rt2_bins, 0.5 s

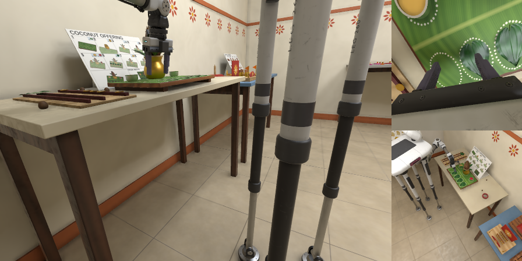R 509 -268 852, 17 -11 -98, -55 -83 0, 74. Base. Camera 243 496 866, 15 -93 -33, -99 -14 -5

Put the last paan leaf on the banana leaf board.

0 206 167 125 134 137 60 84 128 128 128
